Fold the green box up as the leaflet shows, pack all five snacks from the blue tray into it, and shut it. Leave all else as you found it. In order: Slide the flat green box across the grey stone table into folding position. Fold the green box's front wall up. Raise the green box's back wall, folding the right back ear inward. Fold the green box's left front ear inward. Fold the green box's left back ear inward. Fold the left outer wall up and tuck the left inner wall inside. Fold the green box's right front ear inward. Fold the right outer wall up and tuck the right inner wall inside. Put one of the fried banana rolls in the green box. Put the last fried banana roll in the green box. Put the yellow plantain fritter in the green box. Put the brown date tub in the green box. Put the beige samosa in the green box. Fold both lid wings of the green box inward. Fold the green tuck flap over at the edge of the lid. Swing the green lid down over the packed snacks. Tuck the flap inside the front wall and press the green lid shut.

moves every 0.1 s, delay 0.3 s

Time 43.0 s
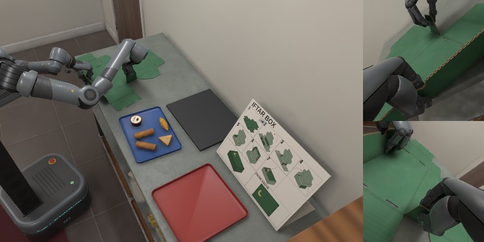C547 R429769591500600500436500577000t518544619i524558623m506559623r486559620e398730502 L371777589501600501418501443000t517467622i523453624m506455623r487452621e267759596

hold
Lm500514490
hold
hold
hold
Rt505525486
hold
Li499516491
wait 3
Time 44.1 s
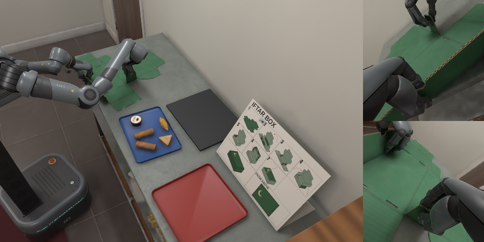C547 R429768591500600500436499577000t518544620i524558624m506558623r486559621e398730502 L371777589501600501418501443000t517467622i523453624m506455623r487452621e267759596

R497502498505500494500
R493502495509500488500
R491502491511500486500 Li499516493m500515490
R491504492511500486500
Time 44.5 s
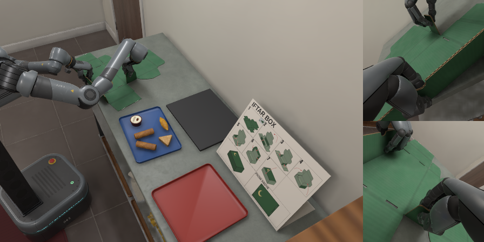C547 R428768591503600503436499577000t518544620i524557624m506558623r486559621e397731500 L371777589501600501418501443000t517467622i523453623m506455623r487452621e267759596

R491505492511499486500t506526485i499483492m500493497r500498500
R490506492511499486500 L500505500
R491507492511500486500
R490508493511500487500r500497499
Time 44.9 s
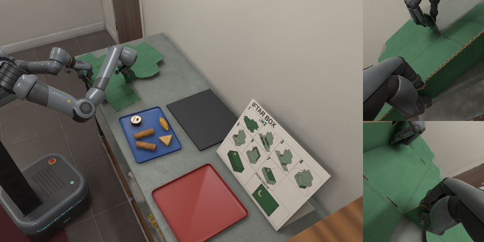C547 R426768589524595520436500577000t517544620i524557623m506558624r486559621e393738485 L370777589501600501418501443000t517468622i523454624m506455623r487452621e267759596

R489509492511500487500
R488511491511502488500
R486513491511506493500
R483516492511509499500
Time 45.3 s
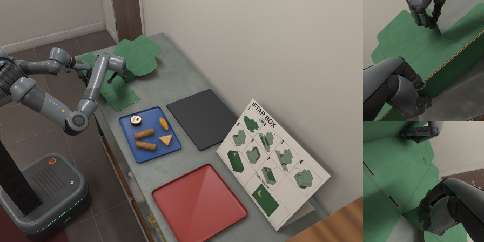C547 R422767586543583536437499577000t517544620i524557623m506558624r486559621e386744472 L371777589501600501418501443000t517468622i523454624m506455623r487452621e267759596

R483519494510512504500
R486519496507513508500 Lm500515489
R489519498503513512500t510525486i499484493m500491497r500493498
R492518500499511515500
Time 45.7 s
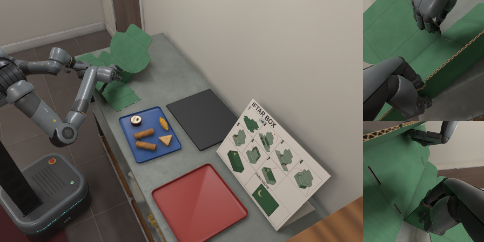C547 R417770584552573544446488583000t515545619i524557623m506559624r486562622e373751464 L370777589501600501418501443000t517468622i523454624m506455623r487452621e267759596

R494518501495509516500
R495517502494507514500
R497513502496505509500t509522487i498480491m500490495r500492498
R498509500497502505500
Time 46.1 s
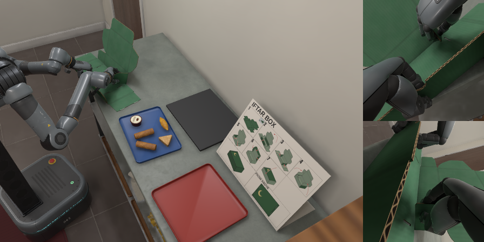C547 R413774583546580539461479590000t516547619i525558624m506560625r486562622e366756465 L370777589501600501418501443000t517468622i523454624m506455623r487452621e267759596

hold
Lt504469486i499514493m500516488
R499507500t507520489i498481491m500492497r500496499
R499509500t506516492i499483493m500493498
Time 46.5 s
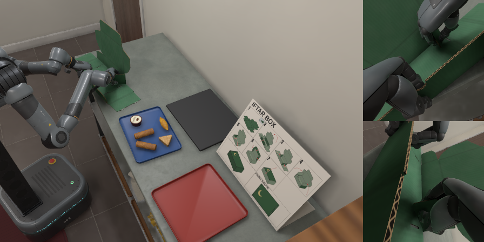C547 R411777584539586533468479592000t519547618i525560625m506559624r486559622e365757468 L371777589501600501418501443000t517468622i523454624m506455622r487452621e267759596

R499510500t505513494i499484494m500494498r500497499
R500511499t505511495i499486494m500495498
R500510500t504510495m500496498r500499500
R500511500t503509496
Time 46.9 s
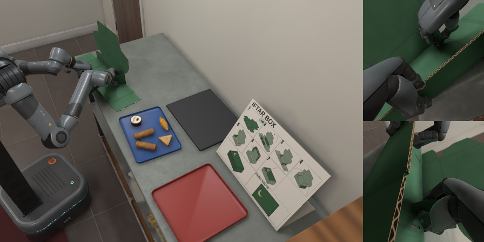C547 R411778584539586533468479592000t520547619i525560625m506559624r486558621e365758468 L371777589501600501417501443000t517468622i523453624m506455622r487452621e267759596

R500512499i499487495m500497499
Rt503509497i499488496
Rt503508497
Rt502508497
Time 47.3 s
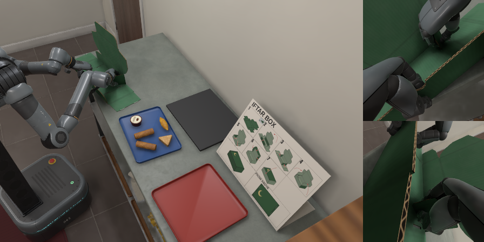C547 R411778584539586533468479592000t520546619i525560624m506559624r486558622e365758468 L370777589501600501417501444000t517467622i523453624m506455623r487452621e267759596

hold
Ri499489496 L500504500t503477492i499510495m500513491
R500513499498500501500m500498499 L500502500t501492498i500504499m500505497
R500514499 L500500499t500501500i500499500m500499500r500499500
Rt498504498i499491497m500497498r500496498 L499498499t500501500i500499500m500499500r500498500
L499496499499500500500t500501500i500499500m500499500r500497500
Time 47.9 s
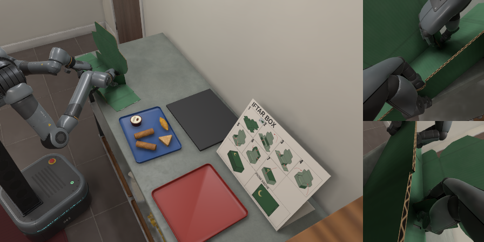C547 R411778584539586534468478592000t521546619i525559624m506559624r486558622e364758468 L370777589500600501417501444000t517468623i524453624m506454623r487452621e267759596

L500495500t500501499i500499499m500499499r500497500
L500492500t500505499i501493500m500493499r499493500e503498504
R501514499 L498477501t500511500i502483500m500485500r499488500
L494463505t500518501i502483501m500482501r498479500
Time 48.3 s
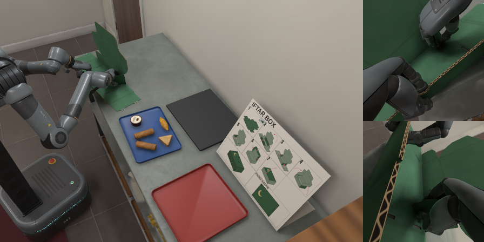C547 R411778584539585534468478592000t519545619i525559624m506558623r487557621e364758468 L369776588500600500418500443003t517471623i524450624m506452623r487449621e267759595

L485464514501503498500t500519501i502480501m500482502
L477475524502507496500t500511500m500485501r499490500
L470489533503510494500t500501500m500490501r499493500
L466499539504511493500t500495500
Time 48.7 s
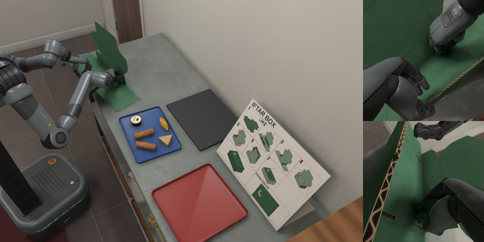C547 R411778584539585534468478592000t519545619i525559624m506558623r487557621e364758468 L366763591502600501417502445039t517488623i526431625m506433624r485430621e267757598

L465504540504512492500t500494500
L466507539504511492500t500495501
L477521529503508495500t500496501
L492533521502505498500t500497500
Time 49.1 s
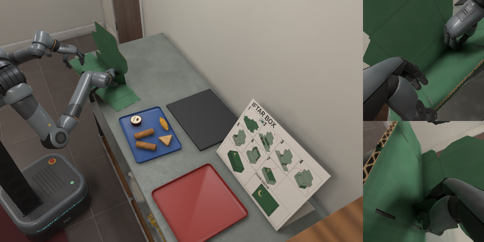C547 R411778584539585534468478592000t519544619i525559624m506558623r487557621e364758468 L351760606514599505410514460048t517488623i526423625m506423625r485423621e242755603

R501515499 L515522520500502501500
L533502520499500504500
L544492510498500506500
L546491497497500507500
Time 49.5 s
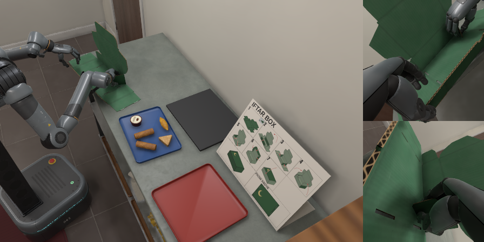C547 R411778584539585534468478592000t519544619i525559624m506558623r487557621e364758468 L347769617518598507407520468044t517484624i526423625m506423625r485423621e230751602

L541495481497500507500
R501515498 L533501468498500507500t501498500
L519508460498500507500
L507511460498500506500t502498500
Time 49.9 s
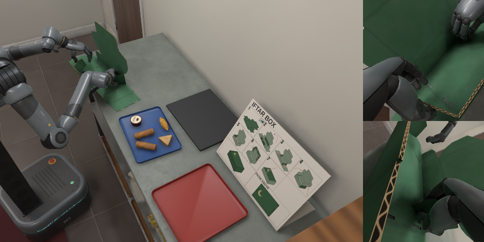C547 R411778584539585534468478592000t519544620i525559624m506558623r487556621e364758468 L363766618510599503406511468045t516485623i526423625m506423625r485423621e248751609

L502508474t502498500
hold
L501502500
hold
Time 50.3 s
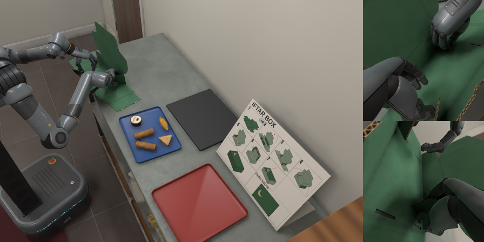C547 R411778584539585534468478592000t519544619i525559624m506558623r487557621e364758468 L369769601501600500405501468043t517483623i526423625m506423625r485423621e262753607

Lt500501501
hold
L502502502
L503503502500499501500t500502500
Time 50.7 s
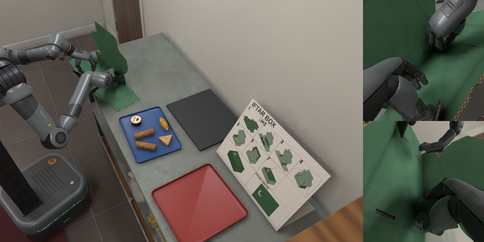C547 R411778584539585534468478592000t519544619i525559624m506558623r487557621e364758468 L369769600501600500405501468042t517482624i526423625m506423625r485423621e262753606

hold
hold
hold
L504495515
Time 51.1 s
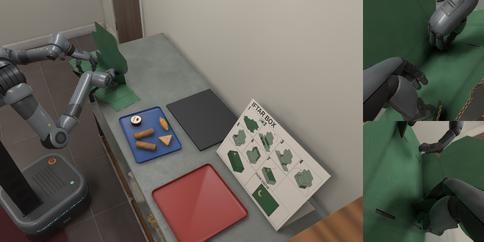C547 R411778584539585534468478592000t519544619i525559624m506558623r487557621e364758468 L369769601500600500405500467044t517483624i526423625m506423625r485423621e263753606

L504490529t500501499
L499489533e496489515
L493487531500501500500t500500499
L490478528500502500500t500499500
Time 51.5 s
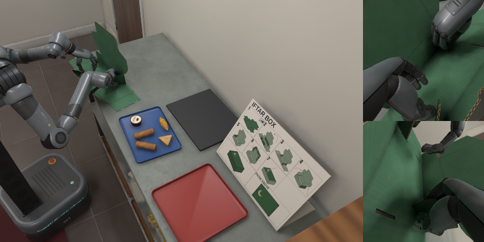C547 R411778584539585534468478592000t519544619i525559624m506558623r487557621e364758468 L370767606500600500406500467044t517484624i526423625m506423625r485423621e263752608

L489472526500504499500
L493481529499508494500
L497495535499511489500
L499505539498511487500
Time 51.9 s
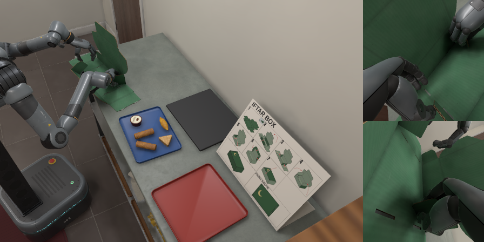C547 R411778584539585534468478592000t519544619i525559624m506558623r487557621e364758468 L365758618501600500404501471044t517483623i526423625m506423625r485423621e260747614

L501509539498511486500
L502511539499511486500
L502511539499511486500
L502513541498511486500
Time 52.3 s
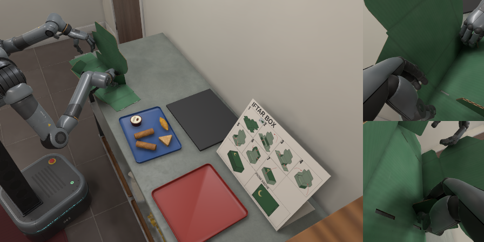C547 R411778584539585534468478592000t519544619i525559624m506558623r487557621e364758468 L365758634520598496403519487043t517483623i526423625m506423625r485423621e250746616

L503518539498510487500
L508529527499506492500
L513537510500502497500
L516527487503500502500
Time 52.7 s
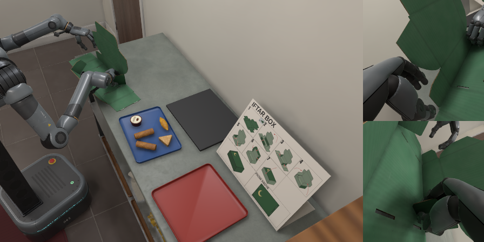C547 R411778584539585534468478592000t519544619i525559624m506558623r487557621e364758468 L365763650538592489408539502043t517483623i526423625m506423625r485423621e248744617

L514510470506498504500
L502500467509497507500
L489499473512496510500e486509489
L485499476513496511500
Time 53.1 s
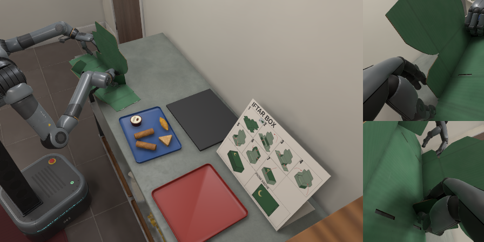C547 R411778584539585534468478592000t519544619i525559624m506558623r487557621e364758468 L371773647538592493408538505043t517483623i526423625m506423625r485423621e252747615

L488500474511496509500
L493500475508497506500
L498501477504499504500
L500501478502500503500i500500499
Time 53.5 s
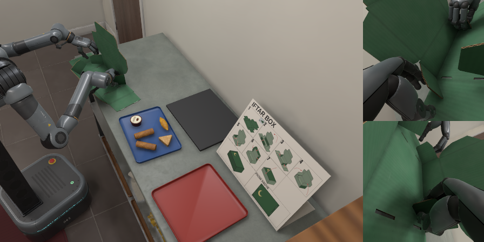C547 R411778584539585534468478592000t519544620i525559624m506558623r487556621e364758468 L365772636525596511403524504044t517483623i526423625m506423625r485423621e246750610

L500502481
L494500497500501500500
L486499513499504498500i500499500
L481498516496508495500
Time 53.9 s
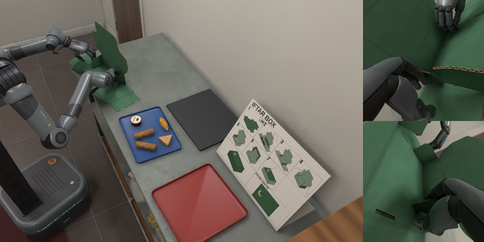C547 R411778584539585534468478592000t519544620i525559624m506558623r487557621e364758468 L363772627521596516402521503043t517483623i526424624m506423625r485423621e245753607

L481495512494511492500
L481493509493512491500
L482493508493512491500
L482493508493513491500
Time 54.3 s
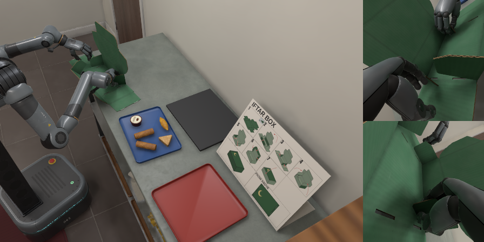C547 R411778584539585534468478592000t519544620i525559624m506558623r487557621e364758468 L356770631529595509405528513043t517483623i526423624m506423625r485423621e235748609

L482493509492513491500
L483493509492512491500
L483494509493513491500
L480498510493513492500
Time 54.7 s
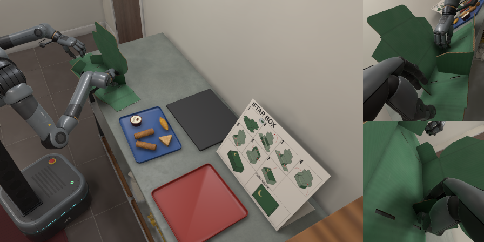C547 R411778584539585534468478592000t519544620i525559624m506558623r487557621e364758468 L348766633543590493414543526043t517483623i526423624m506423625r485423621e226741612

L478503513493512492500
L478513517495507495500
L480522518498503498500
L488518512
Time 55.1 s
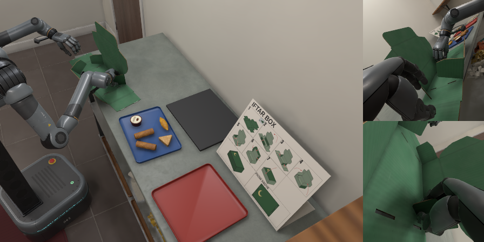C547 R411778584539585534468478592000t519544620i525559624m506558623r487557621e364758468 L339764637552582476426557536043t517483623i526423624m506423625r485423621e225743610

hold
hold
hold
L505514503
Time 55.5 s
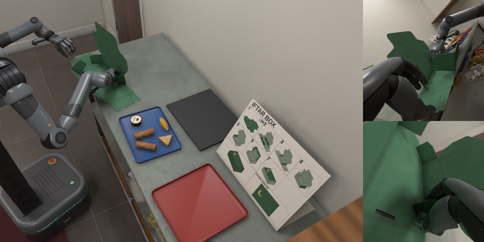C547 R411778584539585534468478592000t519544620i525559624m506558623r487557621e364758468 L332770641553580473429559537043t517483623i526423624m506423625r485423621e225744609

L508526503
L510528501
L512523497500499501500
L515513492
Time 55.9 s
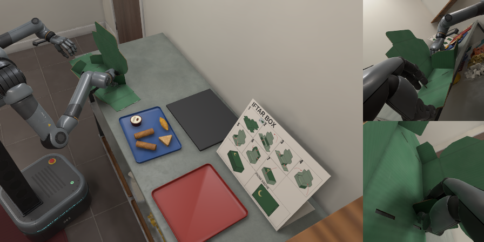C547 R411778584539585534468478592000t519544620i525559624m506558623r487557621e364758468 L334776642553580473429559537043t517483623i526423624m506423625r485423621e228746608

L516504489
L516493489500501500500
L516484490500503500500
L514473494500504500500
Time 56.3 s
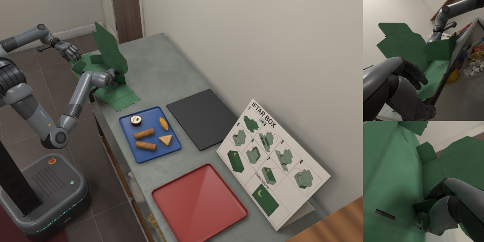C547 R411778584539585534468478592000t519544620i525559624m506558623r487557621e364758468 L339781639553581474428559536043t517483623i526423624m506423625r485423621e232748607

L514465495500506501500
L516462494500507501500
L519463491501507502500e513486519
L522466487502507503500
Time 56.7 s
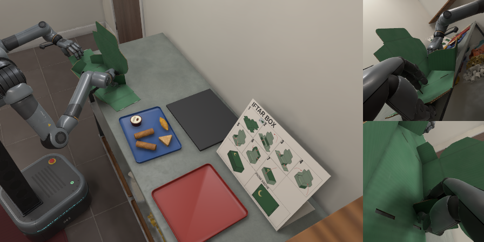C547 R411778584539585534468478592000t518544619i525559624m506558623r487557621e364758468 L345771635551581471430559541045t517484623i526423624m506423625r485423621e234746611

L525468484503508504500t499496500
L527473481504508505500
L529478478504507506500t500495500
L531483476504507506500t500498500
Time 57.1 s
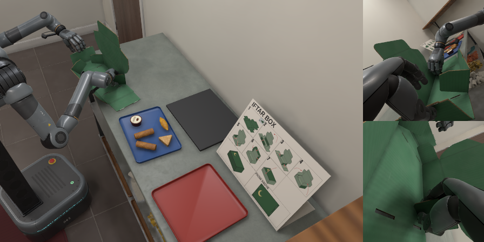C547 R411778584539585534468478592000t518544619i525559624m506558623r487557621e364758468 L353755630544584468433554550046t517486624i526423624m506423625r485423621e241741619

L528488478504506505500t501500500
L509497496502500502500
L488504516500494499500t500501500
L476507526498490498500t500501500
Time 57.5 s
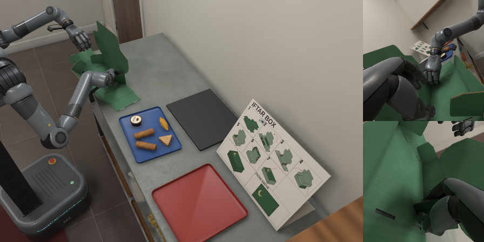C547 R411778584539585534468478592000t518544620i525559624m506558623r487557621e364758468 L365747620533589469435545561043t516482624i526423624m506423625r485423621e254736624

L475507527497490497500
L476507526498489498500
L477507524498488498500t500503500i500497501m500497500r500497500
L479507518497486499500t500509500i501492501m500491500r499491500e467501489
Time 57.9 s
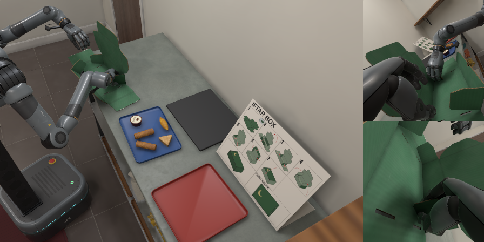C547 R411778584539585534468478592000t518544620i525558624m506558623r487557621e364758468 L358749627538588472430547553043t517483624i526423624m506423625r485423621e247737623

L482507511497484500500t500514500i501487500m500487500r499486500
L484506507497482501500t500517500i501484500m500484500r499484500
L485505504497482502500t500516500i502483500m500483500r498483500
L486505504497482502500t500516498i501485499m500483500r499485500
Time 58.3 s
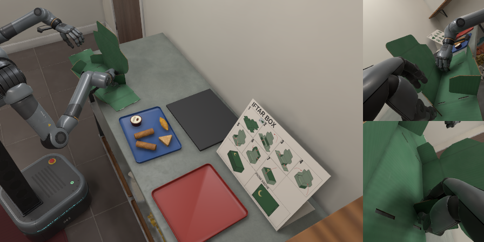C547 R411778584539585534468478592000t518544620i525558624m506558623r487557621e364758468 L347751636546586478421551534060t517491624i527415625m506415625r484414621e230738617

L486505505497482501500i501491498r499490499
L486505505497482501500
L487506504497482501500
L487505504497482501500
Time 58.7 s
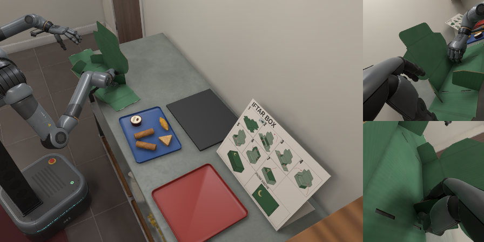C547 R411778584539585534468478592000t518544620i525559624m506558623r487557621e364758468 L339753638549586487414550508096t517511622i529395624m506394625r482395621e217737610

L486505504497482501500
L486505504497482501500
L487505504497482501500
L487505504497482502500
